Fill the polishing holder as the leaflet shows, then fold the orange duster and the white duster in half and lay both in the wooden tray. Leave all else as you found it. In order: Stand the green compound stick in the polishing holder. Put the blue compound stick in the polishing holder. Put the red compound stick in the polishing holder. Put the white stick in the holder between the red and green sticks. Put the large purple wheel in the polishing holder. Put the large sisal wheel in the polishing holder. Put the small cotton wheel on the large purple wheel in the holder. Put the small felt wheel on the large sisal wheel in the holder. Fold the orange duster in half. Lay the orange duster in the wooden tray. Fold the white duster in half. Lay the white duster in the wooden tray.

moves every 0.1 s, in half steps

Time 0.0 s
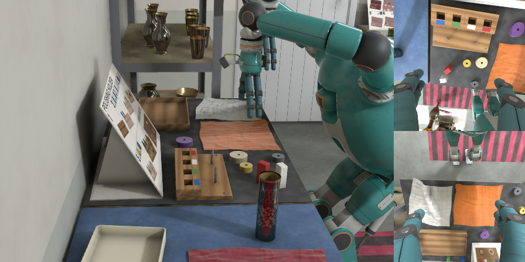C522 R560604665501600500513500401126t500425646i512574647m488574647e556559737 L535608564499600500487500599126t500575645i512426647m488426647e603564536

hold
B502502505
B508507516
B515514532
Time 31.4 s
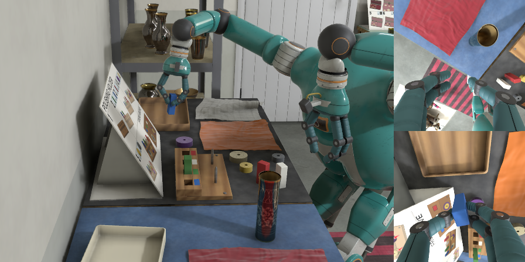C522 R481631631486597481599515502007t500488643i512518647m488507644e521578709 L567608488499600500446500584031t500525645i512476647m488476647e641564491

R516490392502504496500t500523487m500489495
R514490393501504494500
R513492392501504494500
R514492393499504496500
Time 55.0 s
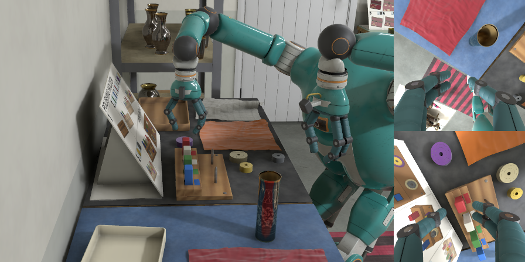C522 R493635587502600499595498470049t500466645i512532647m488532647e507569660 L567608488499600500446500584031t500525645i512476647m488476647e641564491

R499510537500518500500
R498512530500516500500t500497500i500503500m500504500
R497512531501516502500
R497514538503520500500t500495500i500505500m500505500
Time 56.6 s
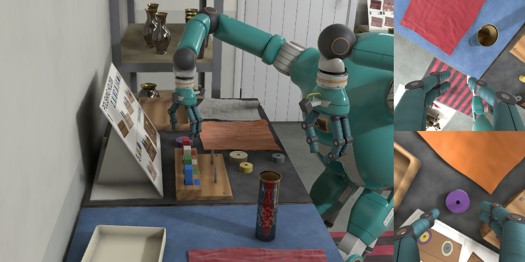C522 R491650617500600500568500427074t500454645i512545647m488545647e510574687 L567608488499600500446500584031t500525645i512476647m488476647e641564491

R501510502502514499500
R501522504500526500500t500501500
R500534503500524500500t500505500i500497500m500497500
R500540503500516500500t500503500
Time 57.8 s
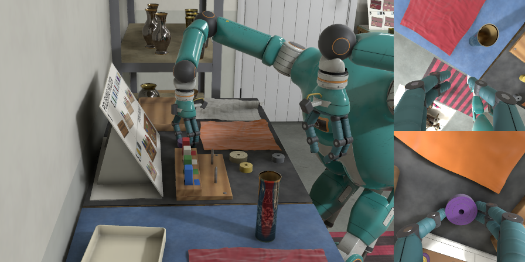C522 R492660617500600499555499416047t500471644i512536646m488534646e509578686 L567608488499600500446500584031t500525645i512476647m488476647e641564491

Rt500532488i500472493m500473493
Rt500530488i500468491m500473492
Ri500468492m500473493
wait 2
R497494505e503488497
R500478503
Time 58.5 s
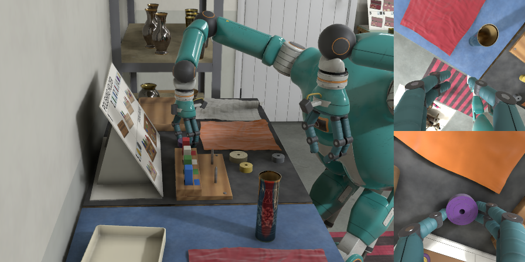C522 R491660618501600499554499416044t500472644i512536646m488532646e509577686 L567608488499600500446500584031t500525645i512476647m488476647e641564491

R504448489
R512426477
R523420458
R533430440
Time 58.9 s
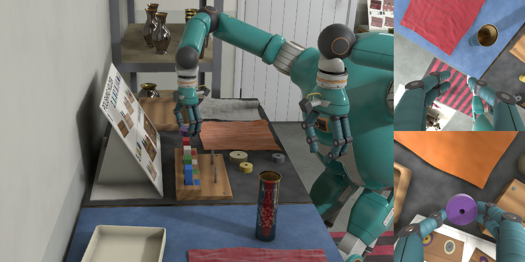C522 R494646613500600500555500416044t500472644i512535646m488532646e510572684 L567608488499600500446500584031t500525645i512476647m488476647e641564491

R536450427e497468438
R536470427
R529484443
R520494464
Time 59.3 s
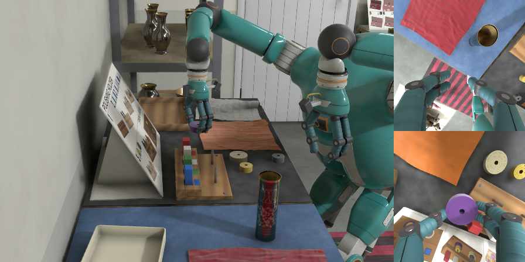C522 R501638598500600500555500416044t500472644i512535646m488532646e509567671 L567608488499600500446500584031t500525645i512476647m488476647e641564491

R514498473
R517498471
R525498451e502490452
R536500433e504488432
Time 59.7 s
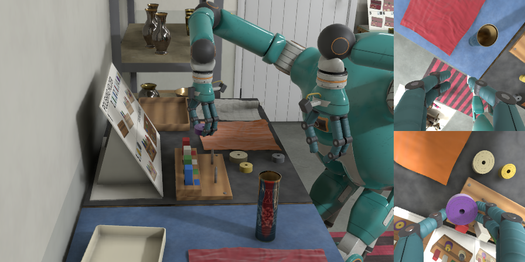C522 R506638591500600500555500416044t500472644i512535646m488532646e509566664 L567608488499600500446500584031t500525645i512476647m488476647e641564491

R541506423e505494424
R538510426e505502424
R527516447e504504445
R516518472
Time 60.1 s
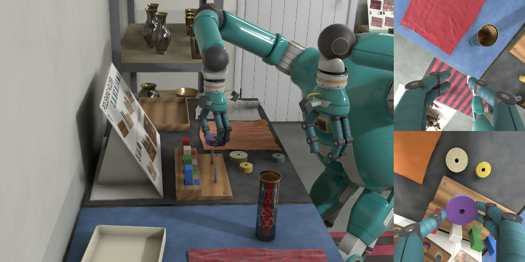C522 R513640576500600501555500416044t500472644i512535646m488532646e510565649 L567608488499600500446500584031t500525645i512476647m488476647e641564491

R507514492
hold
R500500500
hold
R498500501
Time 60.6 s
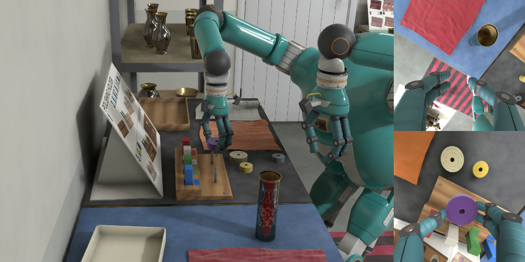C522 R514642575500600500555500416044t500472644i512535646m488532646e510566647 L567608488499600500446500584031t500525645i512476647m488476647e641564491

R491500508499500498500
R484500513
R488500510
hold
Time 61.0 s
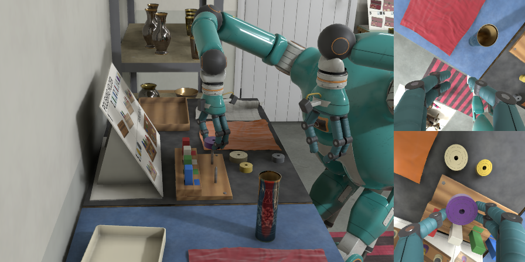C522 R512642577501600499555499416044t500472644i512535646m488532646e510567650 L567608488499600500446500584031t500525645i512476647m488476647e641564491

hold
R500500500
hold
R500506500499500498500
R500512500
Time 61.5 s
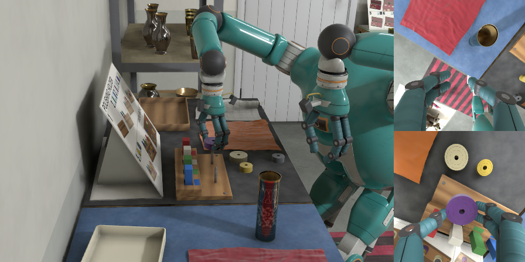C522 R512643577501600499555498416044t500472644i512535646m488532646e509567650 L567608488499600500446500584031t500525645i512476647m488476647e641564491

R500516500499500498500
R500516500
R500520500
R500528500
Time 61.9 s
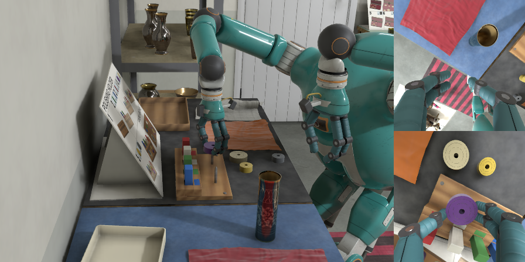C522 R512647577502600499555498416044t500472644i512535646m488532646e509569650 L567608488499600500446500584031t500525645i512476647m488476647e641564491

R501536502
R501542502e497512493
R501540502
R502534499
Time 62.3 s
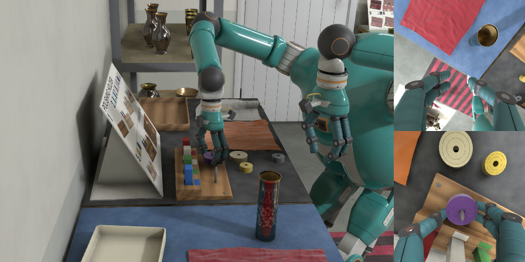C522 R512655577502600499554498416044t500472644i512535646m488532646e508572648 L567608488499600500446500584031t500525645i512476647m488476647e641564491

R502522499
R501512502
R501506502
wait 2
Rt500516496i500484497m500487498
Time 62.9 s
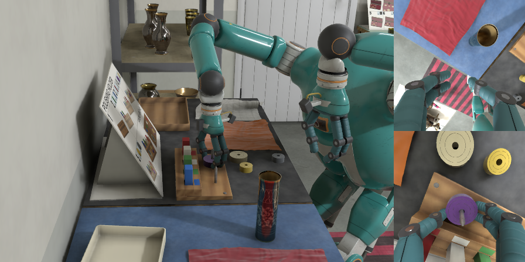C522 R512657577502600499554498416044t500472644i512535646m488532646e507573648 L567608488499600500446500584031t500525645i512476647m488476647e641564491

Rt500499500i500499500m500499500
Rt500498500i500501500m500501500
Rt500498500i500503500m500503500
Rt500497500i500504500m500504500
Rt500492501i500506500m500506500
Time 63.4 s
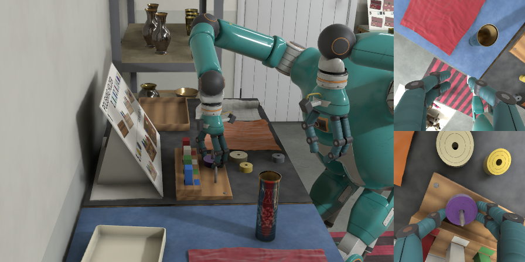C522 R512657577502600499555498416050t500469644i512538646m488535646e507573648 L567608488499600500446500584031t500525645i512476647m488476647e641564491

Rt500489501i500507500m500507500
Rt500488501m500507500
Rt500487502
Rt500489502i500498501m500500501
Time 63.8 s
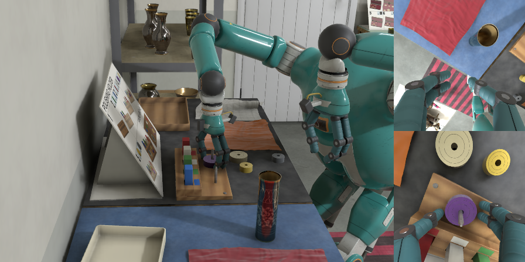C522 R512657576501600499555498416065t500461645i512544646m488542646e507573647 L567608488499600500446500584031t500525645i512476647m488476647e641564491

R500502503t500490502i500496501
R502494506499498498500i500496500m500497500
R514484514499492498500t500492501i500499500m500500499
R533474522500484500500t500499500m500501500
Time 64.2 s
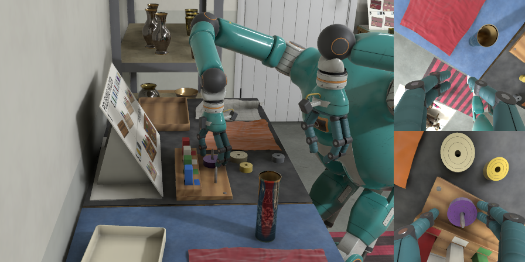C522 R514655579502600499558498419071t500452646i512541647m488540646e507573649 L567608488499600500446500584031t500525645i512476647m488476647e641564491

R552474533501476502500t500502499i500503500m500503500e507474525
R563480539501472502500t500504499e507474528
R564488541501472502500t500501499i500504500m500503500e506480523
R559492538501472502500m500503500
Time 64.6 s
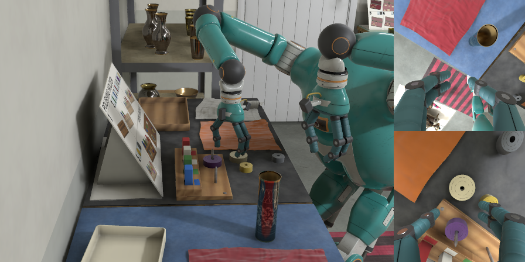C522 R527651587500600500573500432071t500454645i512544647m488543647e509568654 L567608488499600500446500584031t500525645i512476647m488476647e641564491

R548496531501476502500t500499500m500503500
R532498520500486500500
R517500512500492500500
R507500505
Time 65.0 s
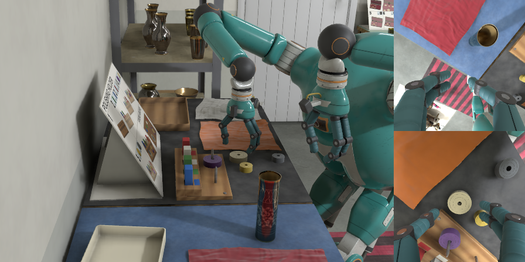C522 R534650591499600500580500440074t500454645i512545647m488545647e509566657 L567608488499600500446500584031t500525645i512476647m488476647e641564491

hold
hold
R500514497
R500530497t500501500m500499500
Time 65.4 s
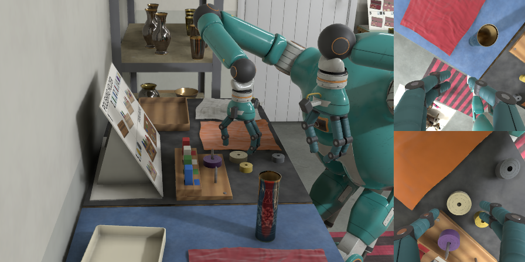C522 R534652591500600500580500440074t500454645i512545647m488545647e509567656 L567608488499600500446500584031t500525645i512476647m488476647e641564491

R500538497t500505500i500496500m500496500
R499538498t500503500i500497500m500497500e496512485
R500532500t500509500i500493500m500493500
R500524500t500501500i500499500m500499500
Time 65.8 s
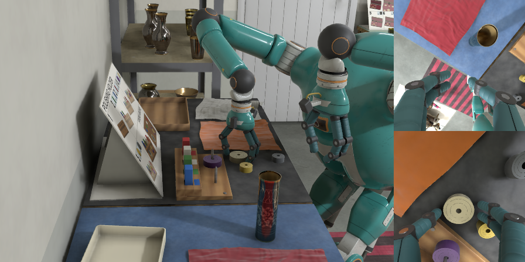C522 R534660591500600500580500440063t500460645i512541647m488541647e508570653 L567608488499600500446500584031t500525645i512476647m488476647e641564491

R500514500t500499500
Rt500504500i500496500m500496500
Rt500512500i500488500m500488500
Rt500512500
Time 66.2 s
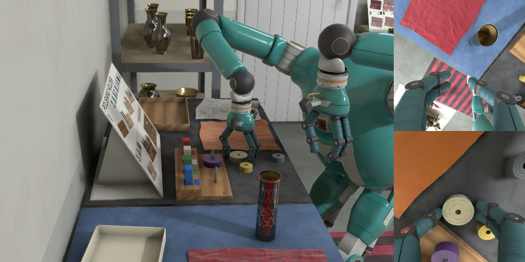C522 R534660590500600499580499440057t500462646i512537646m488536647e507571653 L567608488499600500446500584031t500525645i512476647m488476647e641564491

Rt500506499i500495500m500496500
Rt500520495i500483497m500487497
R498508501t500532489i500474494m500478494
Rt500533487i500470492m500474492
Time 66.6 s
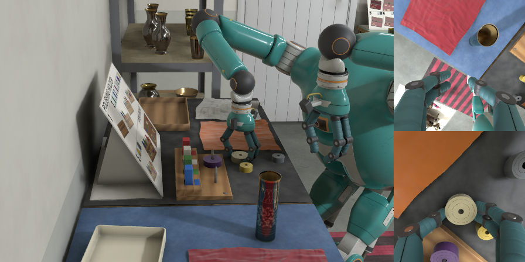C522 R534660590500600499580499440045t500470645i512535646m488531646e507571653 L567608488499600500446500584031t500525645i512476647m488476647e641564491

Rt500531488i500468492m500472492
Ri500468491m500472491
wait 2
R497496503
R494482499501502502500
